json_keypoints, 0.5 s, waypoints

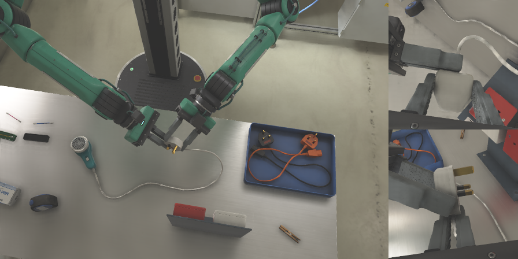R 640 235 1007, 22 79 -58, 97 -25 2, 8. L 639 259 1031, 73 -51 -45, 21 79 -57, 48. Camera 964 375 1876, -40 -7 -91, -17 99 -1
{"right": {"points": [614.1, 140.0, 1075.9, 626.8, 238.1, 1006.5, 653.8, 231.0, 1007.1]}, "left": {"points": [551.5, 320.4, 1084.1, 646.5, 285.8, 1010.9, 632.3, 231.6, 1050.1]}}

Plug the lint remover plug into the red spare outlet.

{"right": {"points": [615.0, 139.1, 1075.7, 613.8, 241.0, 1006.3, 668.1, 226.8, 1007.2]}, "left": {"points": [551.5, 320.7, 1084.0, 645.5, 282.5, 1013.3, 633.3, 235.7, 1047.1]}}
